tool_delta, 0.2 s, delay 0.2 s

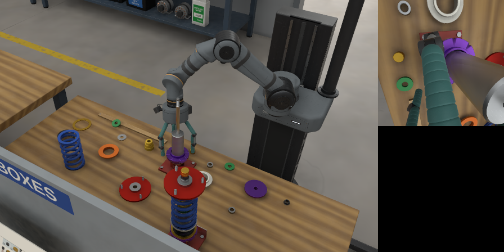R -25 1084 1123, 3 97 -24, 16 -24 -96, 122. Base. Camera 1159, 2 65 76, 100 -2 0

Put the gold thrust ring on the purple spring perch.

R499507474500501494500 B500500500
